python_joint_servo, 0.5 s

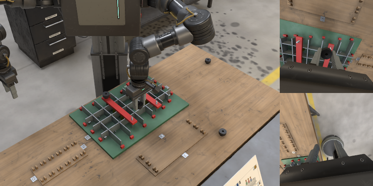R joints 112 57 -120 124 -74 3 -162, 420 -380 204, 0 0 -100, -70 -72 0, 50. L joints 99 24 -113 116 -69 -1 43, 451 169 157, 0 0 -100, 67 -75 0, 32. Torso joints 838. Base. Camera 1426 159 1124, -74 1 -68, 1 100 1
right.servo_j([1.948, 0.997, -2.096, 2.160, -1.288, 0.057, -2.821])
right.gripper.move(0.050)
left.servo_j([1.727, 0.413, -1.975, 2.031, -1.206, -0.020, 0.745])
left.gripper.move(0.032)
torso.move(0.838)
base.move(0.000, 0.000, 0.000)

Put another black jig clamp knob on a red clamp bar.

right.servo_j([1.961, 0.999, -2.093, 2.163, -1.297, 0.071, -2.820])
left.servo_j([1.696, 0.320, -1.977, 1.977, -1.189, -0.034, 0.785])
left.gripper.move(0.000)
torso.move(0.832)
